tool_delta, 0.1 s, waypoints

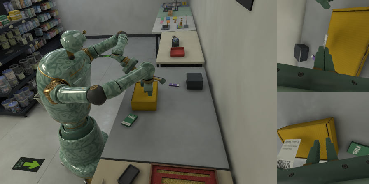R 12 661 935, 4 95 32, -12 32 -94, 16. L -37 617 1075, 70 66 -28, -66 74 9, 0. Base. Camera 805, -5 57 82, 100 9 0

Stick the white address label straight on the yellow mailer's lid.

R500500500500501500500 L509507493498501501501 B500500500
